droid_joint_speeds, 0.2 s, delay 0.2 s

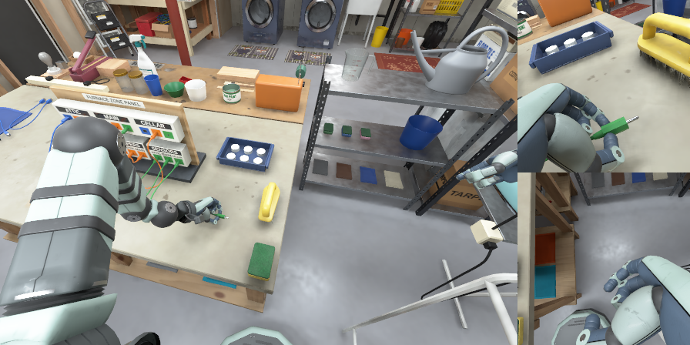R joints 160 23 -28 91 -35 -60 51, 466 -333 348, -20 79 -58, 59 -38 -72, 20, tips 14 17 90, 14 62 91, 5 37 63, -8 34 55. L joints 110 20 -14 108 -50 21 -21, 472 204 31, -2 -54 -84, -100 2 1, 3, tips 14 -27 90, 15 -47 92, 6 -38 53, -9 -36 47. Torso joints 828. Base. Head 10 49. Camera 132 13 678, 65 11 -75, 17 -99 0

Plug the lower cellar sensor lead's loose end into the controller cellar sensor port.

[0.00, 0.00, 0.00, 0.00, 0.00, 0.00, 0.00, 0.75, 0.000, 0.000, 0.000, 0.000, 0.000, 0.000, 0.000, 0.000, 0.000, 0.000, 0.000, 0.000, 0.41, -0.04, -0.10, 0.22, 0.21, 0.14, 0.30, 1.00, 0.000, 0.000, 0.000, 0.000, 0.000, 0.000, 0.000, 0.000, 0.000, 0.000, 0.000, 0.000, 0.000, 0.000, 0.000, 0.00, 0.00, 0.00]
